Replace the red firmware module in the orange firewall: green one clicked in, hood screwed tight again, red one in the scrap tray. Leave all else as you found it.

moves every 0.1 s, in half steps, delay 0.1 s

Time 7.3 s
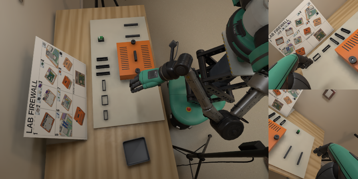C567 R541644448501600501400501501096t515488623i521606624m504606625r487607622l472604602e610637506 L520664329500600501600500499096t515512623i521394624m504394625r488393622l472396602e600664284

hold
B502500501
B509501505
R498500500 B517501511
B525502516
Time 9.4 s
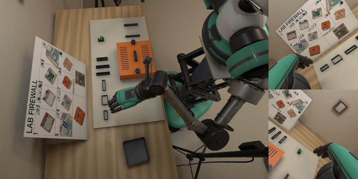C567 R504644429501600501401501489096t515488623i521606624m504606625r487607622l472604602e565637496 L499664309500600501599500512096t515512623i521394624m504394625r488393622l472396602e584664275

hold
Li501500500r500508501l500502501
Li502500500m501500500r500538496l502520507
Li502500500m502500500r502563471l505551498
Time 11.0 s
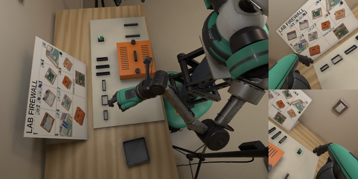C567 R504644430501600501401501489096t515488623i524605624m506606625r489540583l478542588e566637496 L499664309500600501599500512096t515512623i523394624m506394625r490460566l478461560e584664275

Rl500500483
Rr500500498
R501504496500494500500t500505501i500492501m500494500r500500498l500501497 L503502509500506500500t500495501i501509501m500506500
R502512490500482500500t500511501i500486501m500489500 L507504521500518500500t500489501i501514501m500511500
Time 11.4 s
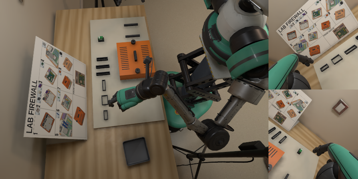C567 R504644429501600501401501488096t515488623i524605624m506606625r490540567l478538561e566637496 L499664309500600501599500511096t515512623i523395624m506394625r490460566l478461560e584664275

R505526481500466500500t500511501i500486500m500488500 L512508540500536500500t500489501i500514500m500512500
R507538471500446500500t500513500i500489500m500488500 L516512563500554500500t500487500i500511500m500512500
R506546464500434500500t500512500i500488500m500488500 L523518576500564500500t500488500i500512500m500512500
R506550462498432502500t500512500i500488500m500488500 L524518581500568500500t500488500i500512500m500512500
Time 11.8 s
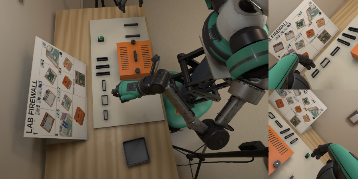C567 R505650424501600501409501459071t515503624i524587625m506591625r490540566l478539560e568638498 L502666320500600500598500481071t515497624i524413625m506409625r490460566l478461560e584666275

R506552460498430502500t500511500i500495500m500489500 L524518581500570500500t500489500i500505500m500511500
R506550460498430500500t500504500i500497500m500495500 L524518583502570498500t500496500i500503500m500505500
R506550460498430500500t500503500m500496500 L524518583502570498500t500497500m500504500
R506550460498430500500t500503500i500497500 L522518582502570500500t500497500i500503500l501500499
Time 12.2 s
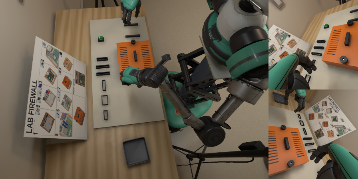C567 R506661416501600501441501419050t515514624i524579625m506579625r490540566l478539560e569643497 L507670337500600500576500435050t515486624i524421625m506421625r490460566l478461560e582668278

R506552460500430502500t501518498i499490499m500490498r500501498l501500498 L522516580500570500500t501482498i499510499m500509498r500500498l501500498
R506550460500430502500t500502500i500498500m500498500r500501500l501500500 L524518581500570498500t500498500i500502500m500502500r500499500l501500500
R505542466500440502500i500502500m500502500r500500501 L520514570502560498500i500497500m500498500r500500501
R504530474500456500500 L514510551502544500500l500500501
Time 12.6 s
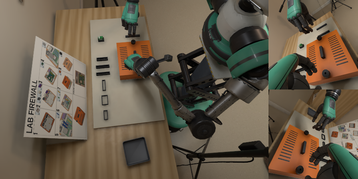C567 R507672408500600500488500401037t515522624i524573625m506574625r490541565l479539559e562651489 L512674354500600500534500406036t516478624i523427625m506426625r490460565l479461559e575668286

R504518484500474500500i500503500 L510506530500526500500
hold
Rt500499500 Lt500501500
R500498500500500500500
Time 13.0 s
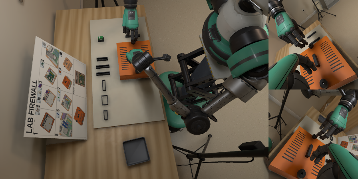C567 R508675405500600500504500400046t515517624i524577625m506578625r490540566l479539560e559654484 L513675360500600500518500402046t515483624i524422625m506422625r490460566l479461560e571668290

hold
hold
hold
R500500500500514500500 L502500500500516500500
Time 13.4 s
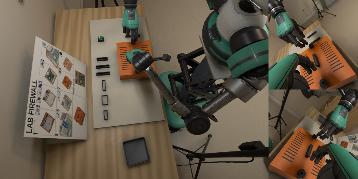C567 R508675405500600500505500400046t515516624i524577625m506578625r490540566l479539560e559654484 L513675360500600500519500402046t515484624i524422625m506422625r490460566l479461560e571668290

R500504500500534500500 L502502500500534500500
R500508500500562500500 L500506500500560500500
R500510500500584500500 L500510500500584500500e456468525
R502512498500598500500 L502510500500600498500e443436515
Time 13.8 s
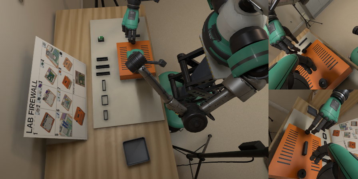C567 R508677405500600501472501404046t515516624i524577625m506578625r490540566l479539560e562654488 L513676360500600500486500401046t515484624i524422625m506422625r490460566l479461560e568667292

R503514496498604500500 L500510498500606498500e438410511
R501512496498608502500 L499510496502606500500e440402519
R500512498500608502500 L500510498502606500500e444404534
R501512496500608500500 L500508498500606500500e450408547
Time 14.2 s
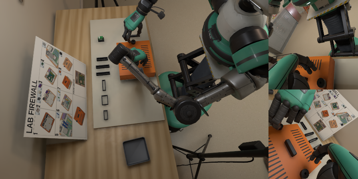C567 R508680405500600500413500450046t515516624i524577625m506578625r490540566l479539560e567654491 L514679360500600500420500439046t515484624i524422625m506422625r490460566l479461560e556650296

R499512496500606500500 L498510498500604500500e459412552
R498510498500594500500 L498510498500592500500e470422548
R500512498502580500500e461530427 L500508498500578500500e481434542
R503514494502568498500e444470457 L502508498500570500500e488444537
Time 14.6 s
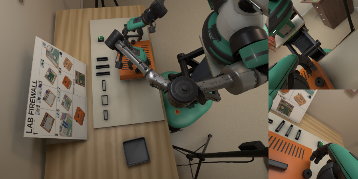C567 R507682404500600498402500520046t515516624i524577625m506578625r490540566l479539560e559663477 L513681359500600500400500507046t515484624i524422625m506422625r490460566l479461560e547632306

R503516492502560498500e425404486 L502512500500562500500e491460531
R500518502502552498500e434392496 L502518500500550500500e494474525
R499522506502536498500e463436492 L500522500500532500500e497486518
R500522502500518498500e485478492 L500522500500518500500e498494512
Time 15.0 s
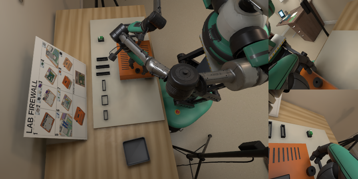C567 R507686404499600500419499558046t515516624i524577625m506578625r490540566l479539560e546650472 L514684359500600500411500546046t515484624i524422625m506422625r490460566l479461560e545623312

R502524498500508498500e495496495 L502524500
R502518498e498496500 L500518500
R500510500 L500510500
hold
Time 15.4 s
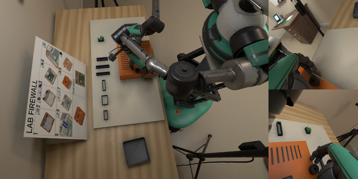C567 R508690404500600500422500563046t515517624i524577625m506578625r490540566l479539560e544647471 L514688359500600500414500551046t515483624i524422625m506422625r490460566l479461560e545623313

hold
Lm501500501
R500504502t500504500i500496500m500497500 L500502500t500496500i500504500m500503501
R501498506t500505500i500495500m500495500e501492508 L500496500t500495500i500505500m500504500
R502492510e500484512 L498490502m500505500
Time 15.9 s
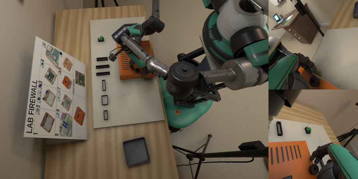C567 R508690404500600500422500563044t515517624i524576625m506576625r490540566l479539560e544646471 L514688359500600500414500551043t515482624i524424625m506424625r490460566l479461560e545623313

R503492507t500501500i500499500m501500500 Lt500499500i500501500m500501500
Rt500507499i500497499m500497499r500500499l500500499 Lt500492499i500503500m500503500r500500498l500500498
R502498500t500499500i500500501m500500501 Lt500498500i500502500m500502500r500499500l500500499
Rt500503500i500496500m500496500l500499500 Lt500497500r500500499
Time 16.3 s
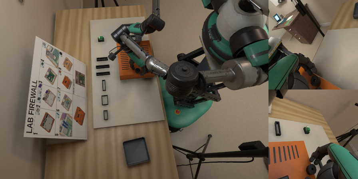C567 R508689405500600500422500562034t515523624i524572625m506572625r490540566l479539559e544644473 L514687360500600500414500551033t515476624i524428625m506428625r490460565l479461559e545622314

Rt500503500i500496500m500496500l500500501 Lt500502500r500500501l500500501
Ri500494500m500495500r500500501 Lt500497500i500504500m500504500
Rt500503500i500496500m500495500
Rt500503500i500495500m500496500 Li500504500m500505500
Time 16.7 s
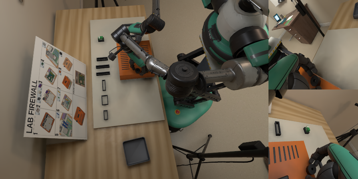C567 R508689405500600500422500562027t515526624i524567625m506568625r490540566l479539560e544644473 L514687360500600500414500550029t515475624i524431625m506431625r490460566l478461560e545622314

Ri500495500m500495500 Lt500497500i500504500m500505500
Rt500503500i500495500m500495500 Lt500497500i500504500m500505500
Rt500503501i500501500m500501500 Lt500499500i500504500m500505500
Rt499500500i500498499m500499499 Lt500502500i500505500m500505500
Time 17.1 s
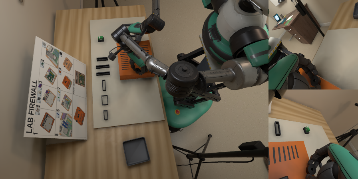C567 R508689406500600500422500563020t515528624i524563626m506564626r490540566l479539560e544644473 L514687360500600500414500550021t515472624i524436625m506436625r490460566l478461560e545622314

Rt500506498i499495498m500496498r500500498l500500498 Li500505500m500499500
Rt501512496i499490497m500491497r500500497l501500497 Li500505500
Rt502515495i498489497m499490496r500500497 Lt500498500i500501500m500502499
Rm499491497r500500497l501501497 Lt500492499i499503499m500506499r500500499l501500499
Rr500500497 Lt501486497i499506498m500509498r500500497l501500497
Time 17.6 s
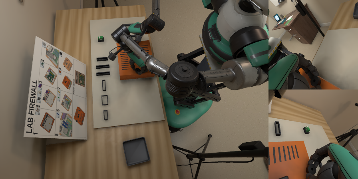C567 R508689406500600500422500562018t516530624i524562625m506563625r490540564l479539558e544644473 L514687360500600500414500550021t515474624i524440626m506437625r490460566l478461560e545622313

Rt501514496r500500497l501500498 Li499507497m500508497
Rr500500497l500500498 Lt500490497i499506498r500500497l501500497
R502498500500498500500l500500498 Lt500489497r500500497l501499497
R502498500500496500500r500501497l500500498 L500498500500498500500t501487497i499506498m499508497r500500497
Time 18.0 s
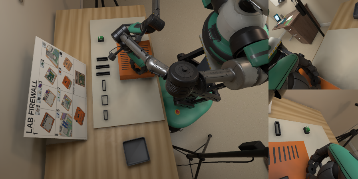C567 R508689406500600500422500562018t516530624i524562625m506563625r490540560l479540555e544644473 L514687360500600500414500550017t516472624i524441625m507438626r490460563l479461557e545622313

R500498498500482500500e501476516 L500498500500484500500t501486496i499507497m499509496r500500497l500500498
R500498498500444500500l500501498 L500498500500442500500t501485495r500500497l500500498
R502498500500406500500t500514496i499491497r499501498 L502500500500406500500l500500498e508512459
R502498500500390500500t500510497i499494498m500495498 L500500500500390500500r500499498l500499498
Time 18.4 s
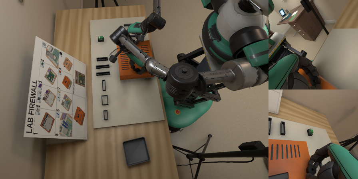C567 R508689405500600500412500547018t515530624i523562625m506563625r490541558l479540552e546640477 L514687360500600500406500534017t515471624i524441625m506438626r490460559l479460554e545624312

R502498500500388500500t500512497i499493498m500494498r500501499l500501499 L500498500500388500500e524506425
R502498500500388502500t501514496i499492498m500493497r500502499 L500498500502388500500
R502500500500392500500t501515496m500492497 L498500498502392502500t501486496m500510496r499499499l500499499e538498411
R502500500498400500500 L498500498502398500500
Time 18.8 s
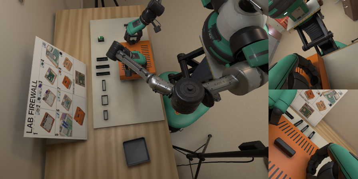C567 R508689405500600501405501468018t515530624i524562625m506563625r490542556l478542551e560634493 L514687360500600499410500456016t515471623i524440625m506438625r491459557l479459552e550625297

R500500500498406500500 L498498498502404500500
R500500500498410500500 L498498498500408500500r500499499e547486430
R500500500498412500500 L498498498500410502500
R498500500500412500500 L499498496502410502500e549470443
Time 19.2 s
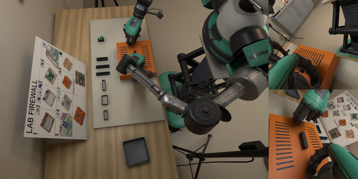C567 R508689406500600501449501414017t515530624i524561625m506563625r490543556l478542551e564632497 L514687360501600499461500408017t515471623i524440625m507438626r490458557l478459551e559624281

R498500500500414500500 L499498496502414502500
R498500500500416500500 L499498496500418502500t502486496m499511495r500499500e530444476
R500500500500420500500 L499498496500422500500
R500500500500428500500 L501498496502428500500
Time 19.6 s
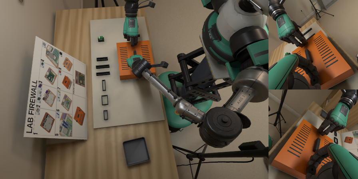C567 R508688406500600500509500400017t515529624i524561625m506562625r490543556l478542551e558634491 L514687360500600499523499403017t516470623i524440625m507437626r490458556l478459551e567616273

R498500498502434500500e476508474 L503498496500434500500e510462500
R500500498502436500500 L503498496500438500500
R500500498502432500500 L503498496498434500500
R498500498502426500500e456496443 L503498496498426500500
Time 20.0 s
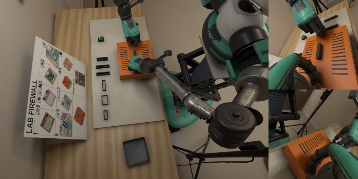C567 R508688406500600499556499417017t516529624i524561625m506562625r490543556l478542551e549636483 L514687360501600500567500425016t516470624i524439625m507437625r490457556l478459551e569608273

R500500498502420500500e455486438 L502498498498418502500
R500500498504406501500 L502498498498406502500t500488497m499512495
R500502498504394503500e457490425 L503498496498394500500
R501502496504388503500e463470427 L503498496498388500500e442506576
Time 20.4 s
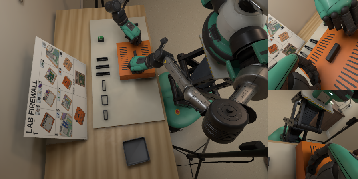C567 R508688406500600499593499463017t516529624i524561625m506562625r490543556l478542551e540635470 L513687360500600500597500476017t516470624i524439625m507437625r490457556l478459551e564609277

R501500496504386503500t499516495m500494497e468440432 L503498496498386502500
R501500496504386501500e475422437 L503498496496386501500
R502500498504392501500t499513496i499493498m500495498e484430449 L503498496496392499500t500489497i498506498m499509496
R502500498502430500500t500505499i499497499m500498499 L504498499498432500500t500495499i499502500m500503499
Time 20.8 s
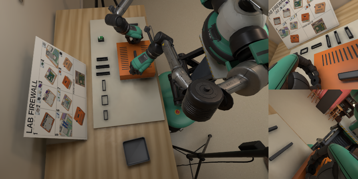C567 R508688406500600499591500542018t516529624i524562626m506562625r490543556l478542551e534624456 L513687360500600501583500555017t517471624i524440625m506438625r490457556l478459551e552612293

Rt500499500i500501500m499500500 L504498499498476500500t499500500i500499500m500499500
R502500498502498502500t500499500i500501500m500501500 L504498499498500500500t500501500i501499500m500498500
R502502498502508502500t500498500i500502500m500502500 L504498499500510500500t499502500i500498500m500498500
R500502500500544500500t500498500i500502500m500502500e503502509 L502498498500546500500t499502500i500498500m500498500
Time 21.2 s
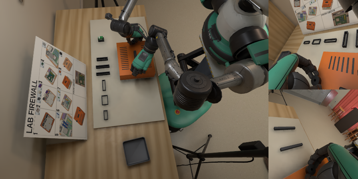C567 R508688405500600500574500568021t517527624i524563626m506563625r490543556l478542551e533620453 L513687360500600500563500578020t517472624i525438625m506437625r490457556l478459551e549614300

R500500500500586500500t499495500i500506500m500505500r500499501l500500501 L500500498500586500500t499505500i500494500m500494500r500500501l500500501
R500498502500608500500t499493500i499509500m500507500r500498504l500499504 L502500500500610500500t499506500i500490500m500492500r500501502l500501503e547474416
R502500502500612500500t499496500i499507500m500506500l500499503 L502498502502614500500i499493500r500502506
R500498502500614500500m500504500r500499507l501498505e527504571 L502496502502614500500t499502500r500501504l501502505
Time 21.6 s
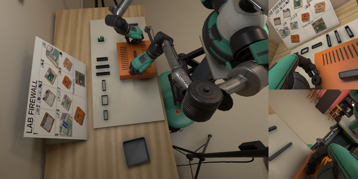C567 R508688405500600500597500522031t516523624i524569626m506568625r490542557l478541552e534622457 L514687359500600500593500536031t516477624i525431625m506431625r490458557l478459552e555611289

R500500502498612500500t499500500r500499505l500500503 L504498501502614500500t499500500l500500503e560498428
R500498502498600502500r500500504l500500503 L502498500502604500500r500500502l500500503
R500498502498588500500r500500502l500500502 L500496500502590500500l500500502e533478471
R500498500498580500500r500500502 L502498500504580501500r500500502
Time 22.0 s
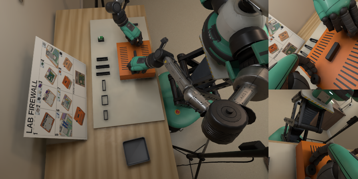C567 R508689405500600500585500447037t515521624i523573626m506572625r490540564l478540557e541623473 L514687360501600499591499459036t515479624i524428625m506428626r490459562l478460556e566609275

R502498500498572500500e525500536 L498496500504572503500r500500502l500500502e511480496
R502500500500566502500l501500501 L496498499504566503500r500500502e503514492
R500500502500564502500 L496498499502562502500l501500501
R500498502498566502500 L498502498500566500500r500501501
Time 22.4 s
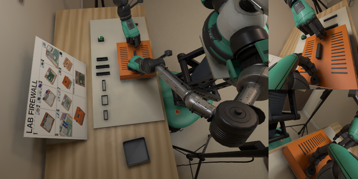C567 R508688405500600501545501411037t515521624i523573626m506572625r490540566l478540558e549622483 L514687360500600499557499418036t515479624i524428625m506428626r490459564l478460559e569607273

R502498500498572502500l500499501e546486544 L498500498500574500500r500501501l501501500
R502500500500580502500 L500500500502580500500
R502498500500580500500 L502500500502582500500
R500498500498576500500 L500500500502578500500
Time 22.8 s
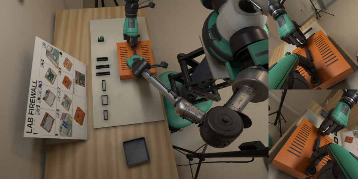C567 R508689406500600501493501400037t515521624i523573626m506572625r490540566l479539560e558619492 L514687360500600499508499400036t515479624i524428625m506428626r490460566l479461559e566618274

R502498500498574500500 L500500500500576500500e460520546
R502498498498574500500e515504510 L500500502500576500500
R502498498498576500500e507528505 L500500502500576500500
R500502500500580500500e496540499 L500502500498578500500
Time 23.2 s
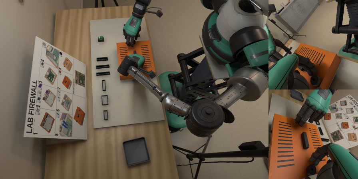C567 R508688405500600500442500419037t515521624i523573626m506572625r490540566l478539560e563618496 L514686360500600500453500412036t515479624i524428625m506428626r490460566l479461559e558624283

R498498500500590502500e480534487 L498498500498588502500
R498500500500604500500 L500502500498602500500
R496498499500612500500 L500498500498610500500e466494590
R498498500500614500500t500502500i500497499m500499500 L500500500498612500500t500498500i500502500m500502500
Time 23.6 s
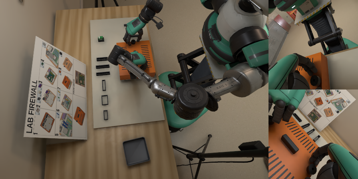C567 R508689406501600499404501471037t515521624i523573626m506572625r490540566l478539560e559625493 L514687360500600501409500458036t515479624i524428625m506428626r490460566l479461559e550625297

R498498500502614500500t500505500i500494499m500496500 L498500500498614502500t500495500i500505500m500506500e481484572
R500500498502610498500i500495500e428518406 L498500500498610502500t500495500i500505500
R502500498502576498500t500504500i500496500m500496500 L498498498498576502500t500495500i500505500m500506500
R502498498504532501500t500504500i500496500m500496500 L500498498498532502500t500496500i500505500m500506500
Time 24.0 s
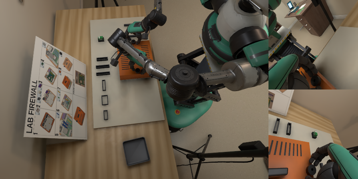C567 R508688405500600498413501550029t515525624i523568625m506569625r490540566l478539560e544628477 L514687360501600501407500538027t515475624i524432625m506432626r490460566l479461559e545623312

R502502500504508499500t500504500i500495500m500496500 Lt500496500i500505500m500506500
Rt500504500m500496500 Lt500501500i500505500m500506500
R502500500t500504500i500501500m500495500 Li500505500m500501500
Rt500502499i500498499m500499499 Li500506500m500500499
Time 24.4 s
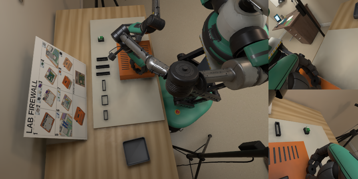C567 R508688405500600500422500562021t515529624i524564626m506565625r490540566l478539560e541629472 L514687360500600500414500550020t516473625i524438626m507438626r490460566l479461559e545622314

R502500500500498500500t500508497i499495498m500497498r500500498l501500498 Lt500497500i500501500m500503499
R500500500500494500500t501511496i499492498m500495497r500500497 L498500500500494500500t500490498i499503499m500507498r500500499l500500499
R500500500500460500500t501510497l501500497 L498500500500460500500t501485496i499505497m499509497r500500497l500500497
R500500500500418500500r500500497l501500497 L500500500500418502500l501500497
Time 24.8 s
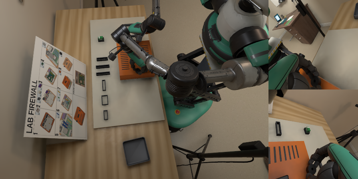C567 R508688405500600500421500561019t515530624i524564625m506564625r490540564l479539558e541629473 L514687360500600500413500549019t515473625i524440626m507438626r490460566l479461559e545622314

R502498500500394500500i499494499r500500497e568480585 L500500500500392502500t501486497i499507498m499510496r500500497e511510445
R502498500500386500500t500511497r500500497l500500498 L500500500500386500500t501485496i498508498m500511496r500500497l501499498
R500498500500386500500t500513497i499493498m500494499r500500497l500500498 L498500500500386500500t501483495i498508497m500512495l500500498e529504417
R502500500500388500500t500514496i499492497m500493498l500500498e566486555 L498500498502388500500r500500497l500500498
